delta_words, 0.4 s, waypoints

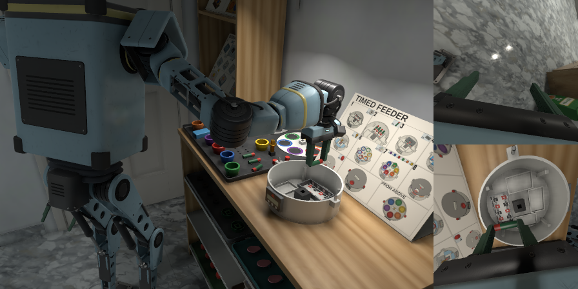R 299 520 867, -1 100 -1, -88 -2 -47, 48. L -727 996 1125, -38 76 -52, -91 -41 6, 110. Base. Camera 1454, -1 47 88, 100 1 0

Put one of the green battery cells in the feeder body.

R right 12 near 15 tipaway 0 close 4 L right 0 B500500500
